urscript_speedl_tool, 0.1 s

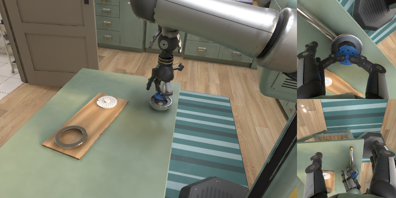R 110 388 1037, 1 100 0, 98 -1 -18, 126, tips 0 -75 145, 23 74 147, 0 74 147, -23 74 147. L 86 503 770, -1 100 -2, 45 -1 -89, 7, tips 0 15 128, 23 -78 145, 0 -10 130, -23 -79 144. Base. Camera 1364, 3 56 83, 100 -6 0

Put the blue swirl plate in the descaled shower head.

speedl(in_tool([0.000, 0.000, 0.000, 0.00, 0.00, 0.00]), a=5) # right
rq_move(0) # right
set_thumb([0.000, 0.000, 0.000]) # right
set_index([0.000, 0.000, 0.000]) # right
set_middle([0.000, 0.000, 0.000]) # right
set_ring([0.000, 0.000, 0.000]) # right
speedl(in_tool([0.002, -0.002, 0.027, 0.00, 0.00, 0.00]), a=5) # left
rq_move(255) # left
set_thumb([0.000, 0.000, 0.000]) # left
set_index([0.000, 0.000, 0.000]) # left
set_middle([0.000, 0.000, 0.000]) # left
set_ring([0.000, 0.000, 0.000]) # left
set_base([0.000, 0.000, 0.00])
